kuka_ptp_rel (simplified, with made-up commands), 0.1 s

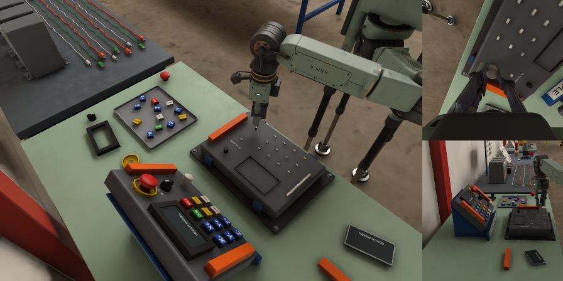R joints -43 105 75 110 71 98 -9, 652 -115 110, 1 0 -100, 88 48 1, 22. Torso joints 573. Base. Camera 1135 238 716, -41 -49 -77, -74 67 -3

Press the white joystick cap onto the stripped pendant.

PTP_REL {A1 -0.01, A2 -0.12, A3 0.11, A4 0.10, A5 0.15, A6 -0.08, A7 0.21}
GRIP(0.2)
